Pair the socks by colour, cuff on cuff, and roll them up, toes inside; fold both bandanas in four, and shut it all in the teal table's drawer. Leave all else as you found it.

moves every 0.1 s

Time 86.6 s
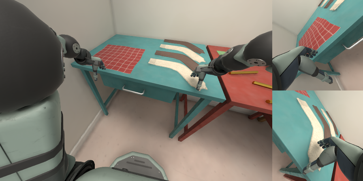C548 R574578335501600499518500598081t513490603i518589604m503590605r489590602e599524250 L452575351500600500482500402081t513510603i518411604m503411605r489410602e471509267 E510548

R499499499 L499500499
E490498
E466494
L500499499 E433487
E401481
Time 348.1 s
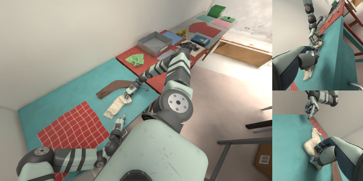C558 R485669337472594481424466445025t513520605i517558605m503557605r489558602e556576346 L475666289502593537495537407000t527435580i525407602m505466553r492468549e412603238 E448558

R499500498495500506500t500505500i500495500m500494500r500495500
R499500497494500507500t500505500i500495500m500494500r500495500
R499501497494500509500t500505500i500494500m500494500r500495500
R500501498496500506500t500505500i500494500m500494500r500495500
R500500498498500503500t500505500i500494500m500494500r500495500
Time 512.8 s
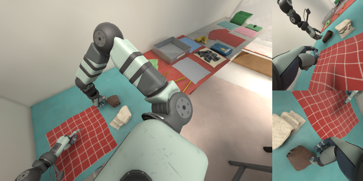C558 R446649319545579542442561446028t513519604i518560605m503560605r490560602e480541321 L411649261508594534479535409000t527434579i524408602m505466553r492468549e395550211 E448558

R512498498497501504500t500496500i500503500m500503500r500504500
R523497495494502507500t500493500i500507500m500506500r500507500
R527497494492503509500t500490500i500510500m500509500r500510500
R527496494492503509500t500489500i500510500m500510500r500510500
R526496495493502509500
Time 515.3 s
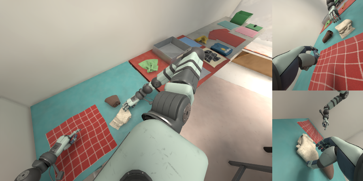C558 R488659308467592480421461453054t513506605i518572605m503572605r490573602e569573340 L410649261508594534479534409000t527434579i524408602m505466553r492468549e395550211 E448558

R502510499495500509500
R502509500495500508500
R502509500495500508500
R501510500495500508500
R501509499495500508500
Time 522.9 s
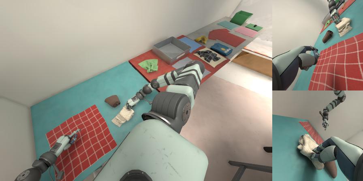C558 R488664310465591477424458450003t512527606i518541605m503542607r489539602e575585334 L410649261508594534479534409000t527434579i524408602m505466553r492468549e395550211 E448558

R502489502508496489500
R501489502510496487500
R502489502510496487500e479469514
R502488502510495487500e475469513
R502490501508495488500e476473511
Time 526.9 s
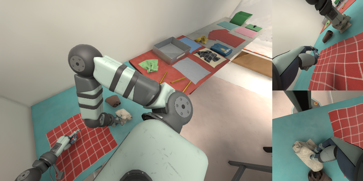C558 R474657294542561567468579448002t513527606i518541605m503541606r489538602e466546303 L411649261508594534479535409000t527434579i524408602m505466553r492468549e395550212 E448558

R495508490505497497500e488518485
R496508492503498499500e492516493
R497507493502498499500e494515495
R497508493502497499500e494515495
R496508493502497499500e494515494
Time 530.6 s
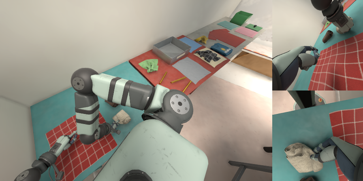C558 R469665287539553575476585453002t513527606i518541605m504542606r489540602e459563298 L411649261508594534479535409000t527434579i524408602m505466553r492468549e396550212 E448558

R500496498t500493498i500513500m500516499r500516500e501504506
R498495495498501501500t500491499i500517500m500516499r500515500
R497493492497502502500t500491500i500512498m500509499r501508499
R496492490496502503500t500496500i500506499m500503500r501505500
R496492492496502503500t500499500
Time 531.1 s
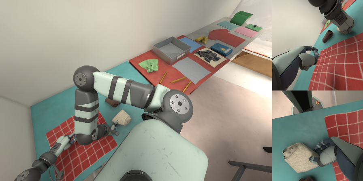C558 R467662283539557572473582450027t512519604i518559605m503559605r489558602e460562301 L411649261508594534479535409000t527434579i524408602m505466553r492468549e395550212 E448558

R496487498493504504500
R497481505490505506500e516478529
R497479509489506508500i500499501e522475534
R497479509488506508500
R497478508488506508500
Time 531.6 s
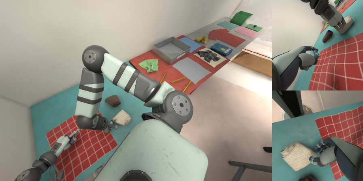C558 R465653285538573557459568439027t513520604i518559605m503559605r490559602e470552315 L411649261508594534479535409000t527434579i524408602m505466553r492468549e395550212 E448558

R497479507489505507500
R499488504494503504500
R501496501
hold
hold
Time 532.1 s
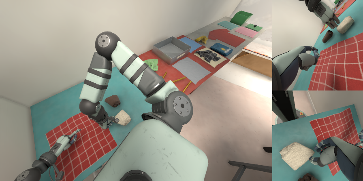C558 R463648286535581547452559435027t512520604i518558606m503559605r490559602e478548324 L410649261508594534479535409000t527434579i524408602m505466553r492468549e395550211 E448558

hold
hold
hold
hold
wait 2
B500500503
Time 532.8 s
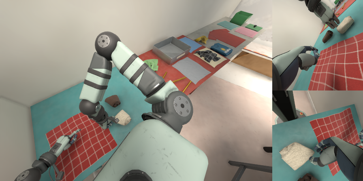C558 R464648286535581548452559435027t512520604i518558606m503559605r490559602e478548324 L411649261508594534479535409000t527434579i524408602m505466553r492468549e395550211 E448558

B498498511
B496495523
B493492535
B491490545
B489488555
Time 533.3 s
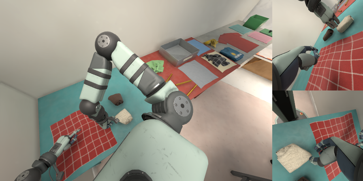C558 R464648286535581547452559435027t512520604i518558606m503559605r490559602e478548324 L411649261508594534479535409000t527434579i524408602m505466553r492468549e396550211 E448558

B488486564
B487485570
B487484574
B487483576
B486483576
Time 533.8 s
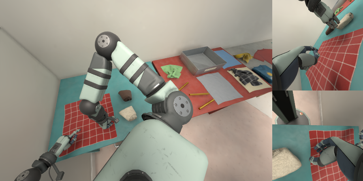C558 R464648286535581548452559435027t512520604i518558606m503559605r490559602e478548324 L411649261508594534479535409000t527434579i524408602m505466553r492468549e396550212 E448558

B487485572
B487485569
B489486562
B490489554
B492491545
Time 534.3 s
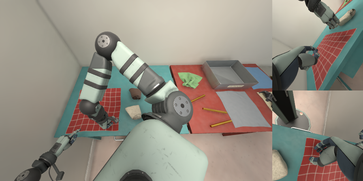C558 R463648286535581548452559435027t512520604i518558606m503559605r490559602e477548324 L410649261508594534479535409000t527434579i524408602m505466553r492468549e395550212 E448558

B494493533
B496495521
B498498509
hold
hold
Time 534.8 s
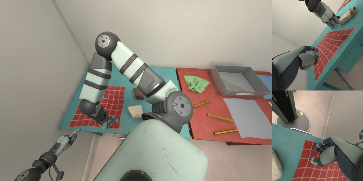C558 R463648286535581548452559435027t512520604i518558606m503559605r490559602e477548324 L410649261508594534479535409000t527434579i524408602m505466553r492468549e395550211 E448558

hold
hold
hold
E507500
E529500
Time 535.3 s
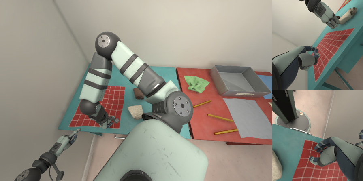C558 R464648286535581547452559436027t513520604i518558606m503559605r490559602e478548324 L411649261508594534479535409000t527434579i524408602m505466553r492468549e395550212 E448558

E561500
E590500
E603500
E594500
E566500
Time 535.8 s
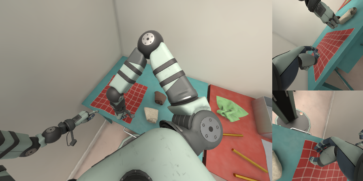C558 R489648296552581528429559462027t513520604i518558606m503559605r490559602e518548325 L431649296521594527442535426000t527434579i524408602m505466553r492468549e396550257 E473558

hold
hold
hold
hold
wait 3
Lt500503504m500501502
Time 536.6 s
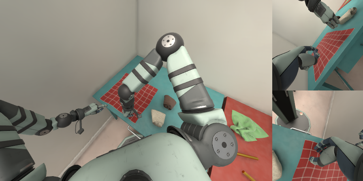C558 R497648297555581522425559471027t512520604i518558606m503559605r490559602e529548322 L439649304525594524434535434000t527434579i524408602m505466553r492468549e400550270 E480558

Lt499518517i498501501m500503512r500502507
Lt494542526i495502502m499487539r499499530
Lt490564522i494503503m499463549r498475550
Lt488558511m499445539r498443545
Lt490542499m499453516r499448526
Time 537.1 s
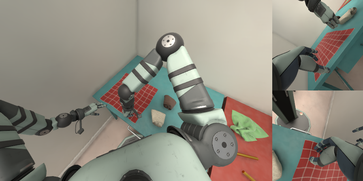C558 R497648297555581522425559471027t512520604i518558606m503559605r490559602e529548322 L439649304525594524434535434064t517497607i518411604m504428606r490436603e400550270 E480558

Lr499466505
Lm500489498r500485498
Lr500491499
Lm500498500r500494499
hold
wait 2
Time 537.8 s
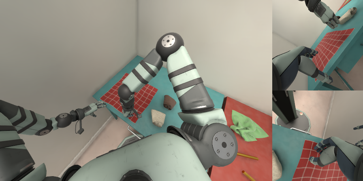C558 R497648297555581522425559471027t512520604i518558606m503559605r490559602e529548322 L439649304525594524434535434081t513510603i518413605m503410605r490410602e400550270 E480558

hold
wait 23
R510500513500506504500t500498500i500503500m500503500r500503500 L509500498499500501500t500493501i500502500m500503500r500503500
R520501526500511507500t500494500i500506500m500506500r500506500 L517502497498500503500t500489501i500506500m500506500r500506500
R525502531499513509500 L522502498497500504500t500487501i500509500m500509500r500509500
R525502532499514509500 L522501497497500503500t499488500i500509499m500511500r500510500
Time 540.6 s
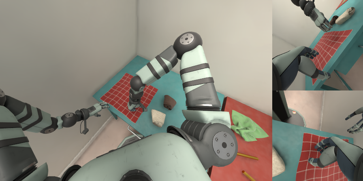C558 R505649307549586512415550483037t512515604i518564606m503564605r490564602e545549324 L446650303521595521433530433067t513499604i518421606m503417605r490418602e404549273 E480558

R523501530500514509500 L520501496497500503500t499489500i500509499m500511500r500511500
R522501529500513508500 L519502496497500503500t500493500i500509500m500511500r500511500
R522501529500513508500e551513493 L519502496498500502500t500493500m500511500r500511500
R523501530500513509500 L519502496498500503500t500494500i500506500m500505500r500505500
R523502531500513509500 L519502496497500503500i500505500m500505500r500505500
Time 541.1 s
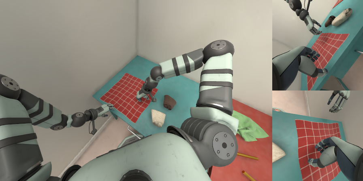C558 R516650324536593501407536506038t512514604i518564606m503565605r490565602e574554321 L456651301516597516431523431043t512488604i518432605m503432605r490432602e412547278 E480558

R523501530499514509500 L520502497497500503500t500498500i500502500m500501500r500503500
R523501530499514508500 L519503497497500503500t501493500i500504500m500503500
R522501529500513508500 L519503497498500503500t500499500i500502500
R520505526502512507500 L523505495498500503500t500496500i500503500
R518509522503510506500 L527508494497500503500t500503500i500500501m500501500
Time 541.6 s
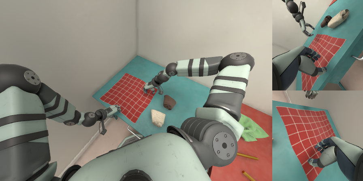C558 R527653339521598494407521529038t512514604i518564606m503565605r490565602e591560313 L468654300511599511431515430035t513483604i518436605m503435605r490434602e424546283 E480558

R518510520503510506500 L529509493497500503500i500499500
R517510520503510506500 L529509494497500503500i500499500
R517510520503510506500 L530510493497501503500e530502507
R517511520503510505500 L530510493497501504500e519506504
R517510520503510505500 L529510493497500503500e513506505
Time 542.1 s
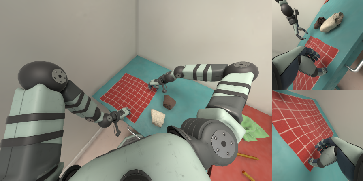C558 R536659351509600496412510547038t512514604i518564606m503565605r490565602e598566308 L485659296505600505430506429038t513486604i518435605m503435605r490434602e439548288 E480558

R516510520503510506500 L529509494497500503500e512509505
R516510520503510506500 L529509494497500503500e511512505
R516510518503509505500 L527509494498501503500e510514505
R510505511502505503500 L517505496499501502500e507510503
R503500502501502501500 Le501503501
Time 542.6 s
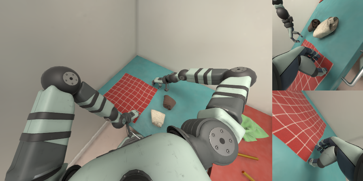C558 R543664360500600500420500560038t512514604i518564606m503565605r490565602e600571306 L497664294500600500429500429038t513486604i518435605m503435605r490434602e445555290 E480558

hold
R498499498
L499500499
hold
R499499499
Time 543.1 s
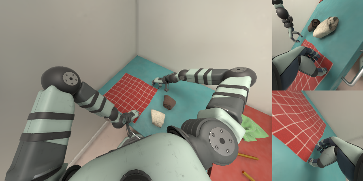C558 R543664360500600500420500560038t512514604i518564606m503565605r490565602e601571306 L497664294500600500429500429038t513486604i518435605m503435605r490434602e445555290 E480558

hold
hold
hold
R498503498 L501504500500498500500e501506501
R496507497 L502508502500496500500e498512503
R496509498 L503509503500495500500e497516503
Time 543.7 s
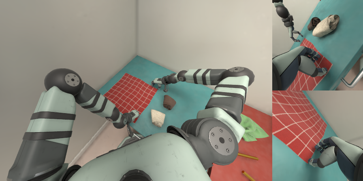C558 R542666360500600500420500560038t512514604i518564606m503565605r490565602e600572307 L498666295500600500432500426038t513486604i518435605m503435605r490434602e445558291 E480558

R496509498 L503509503500495500500e496516503
R496510498501499500500 L503509502500495500500e499515502
R496508498 L503508502501496500500e500516502
R498505498 L501505500e497509501
L500501500500499500500
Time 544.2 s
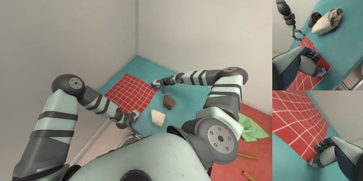C558 R541671359500600500420500559038t512514604i518564606m503565605r490565602e597574309 L499670296500600500437500422038t513486604i518436605m503435605r490434602e443564292 E480558

R499499498
hold
hold
R500500499 L499501499
R500501499
R499502499
